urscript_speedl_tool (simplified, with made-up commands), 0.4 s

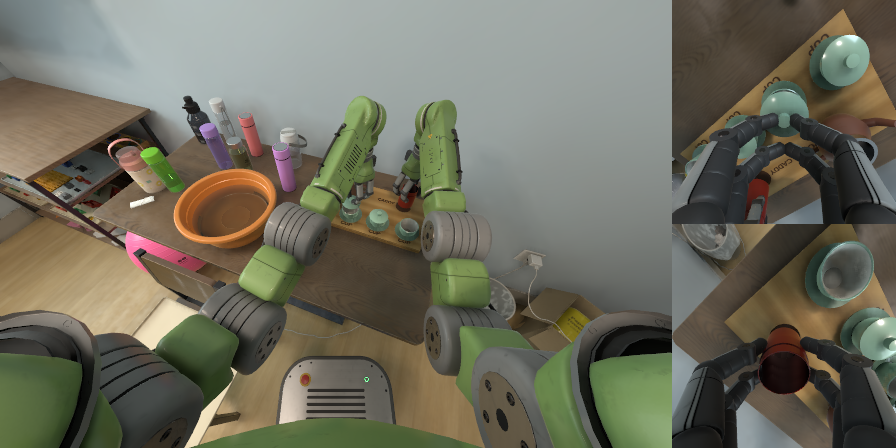R 242 539 528, 0 100 0, -85 0 -52, 35, tips 19 -25 146, 18 26 146, -18 26 146, -18 -25 146. L 65 519 496, 0 100 -1, -47 0 88, 10, tips 18 12 147, 18 -13 146, -18 -5 144, -18 7 144. Base. Head 0 53. Camera 1380, 0 80 60, 100 0 0

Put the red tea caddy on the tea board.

right: speedl(in_tool([0.000, 0.002, 0.003, 0.00, 0.00, 0.00]), a=5)
right: rq_move(215)
right: set_thumb([0.000, 0.000, 0.000])
right: set_index([0.000, -0.002, 0.002])
right: set_middle([0.000, 0.000, 0.000])
right: set_ring([0.000, 0.000, 0.000])
left: speedl(in_tool([0.001, 0.000, 0.004, 0.00, 0.00, 0.00]), a=5)
left: rq_move(255)
left: set_thumb([0.000, 0.000, 0.000])
left: set_index([0.000, 0.000, 0.000])
left: set_middle([0.000, 0.000, 0.000])
left: set_ring([0.000, 0.000, 0.000])
set_base([0.000, 0.000, 0.000])
set_head([0.00, 0.00])
